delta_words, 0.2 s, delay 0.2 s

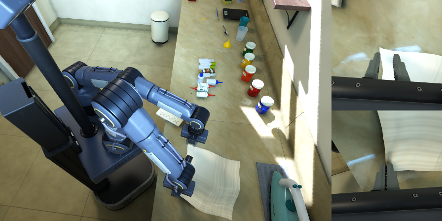R 60 822 172, 0 100 0, 94 0 -34, 2. L 137 827 387, 0 100 0, 94 0 -33, 24. Camera 1706, 1 82 57, 100 -2 0

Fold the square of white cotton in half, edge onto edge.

R right 0 close 2 L left 6 down 28 near 5 tipaway 0
